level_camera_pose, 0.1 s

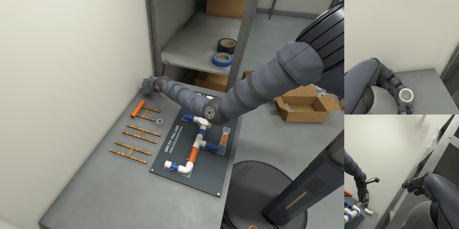R 466 549 736, -86 50 11, -50 -86 6, 96, tips 15 -12 123, 21 106 124, 4 106 125, -13 107 122, -28 104 102. L -108 683 843, 18 76 62, 96 0 -27, 12, tips 15 -27 125, 15 -65 126, 7 -43 74, -10 -40 66, -22 -39 59. Camera 700, -1 73 68, 100 1 0
R616637434414550511450414506096t500500500i500500500m500500500r500500500l500500500 L473671461518576562596500473012t500500500i500500500m500500500r500500500l500500500

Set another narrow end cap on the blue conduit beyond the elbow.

L473671461518576562596500473000t501495499i501507498m500500499r500500499l501500499
